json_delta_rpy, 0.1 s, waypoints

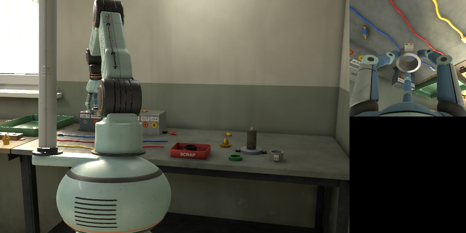R 510 283 153, 13 4 -99, -6 100 4, 45, tips 0 -29 146, 28 16 146, -27 14 146. Base. Camera -1098 -354 422, 97 16 -17, 17 -99 0

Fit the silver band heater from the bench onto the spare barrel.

{"arm": {"position": {"x": -7.2, "y": -77.5, "z": 16.4}, "rotation": {"roll": 4.5, "pitch": -11.0, "yaw": -4.9}, "grip": 0.21, "thumb": {"thumb_x": 0.0, "thumb_y": 26.6, "thumb_z": -12.4}, "index": {"index_x": -33.6, "index_y": -19.9, "index_z": -19.6}, "middle": {"middle_x": 32.5, "middle_y": -17.2, "middle_z": -19.3}}, "base": {"forward": 0.0, "left": 0.4, "turn_left": 0.0}}
